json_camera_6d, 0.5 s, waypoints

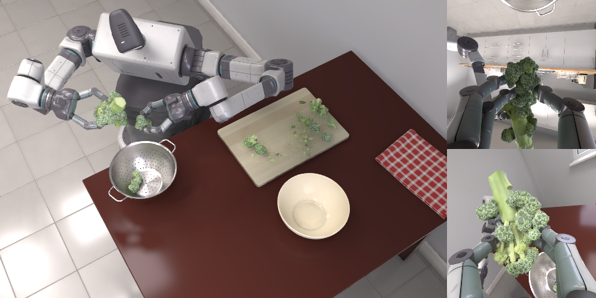R -347 -101 1404, 96 25 14, -24 97 -8, 43, tips 0 -40 145, 12 17 147, -12 22 146. L -243 -81 1475, -89 41 20, 27 83 -49, 23, tips 0 23 144, 12 -25 146, -12 -8 146. Camera 1587, 2 -55 -83
{"right": {"position": [-0.347, -0.101, 1.404], "rotation": [0.155, -0.047, -0.987, -0.242, 0.967, -0.084], "gripper": 0.043, "thumb": [0.000, -0.040, 0.145], "index": [0.012, 0.017, 0.147], "middle": [-0.012, 0.022, 0.146]}, "left": {"position": [-0.243, -0.081, 1.475], "rotation": [0.364, 0.382, 0.849, 0.268, 0.830, -0.488], "gripper": 0.023, "thumb": [0.000, 0.023, 0.144], "index": [0.012, -0.025, 0.146], "middle": [-0.012, -0.008, 0.146]}}

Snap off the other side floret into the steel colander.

{"right": {"position": [-0.347, -0.092, 1.409], "rotation": [0.148, -0.378, -0.914, -0.103, 0.913, -0.394], "gripper": 0.028, "thumb": [0.000, -0.006, 0.135], "index": [0.012, -0.011, 0.134], "middle": [-0.012, -0.003, 0.136]}, "left": {"position": [-0.246, -0.055, 1.528], "rotation": [0.609, 0.519, 0.600, 0.090, 0.707, -0.702], "gripper": 0.008, "thumb": [0.000, 0.004, 0.136], "index": [0.012, -0.010, 0.142], "middle": [-0.012, 0.005, 0.140]}}
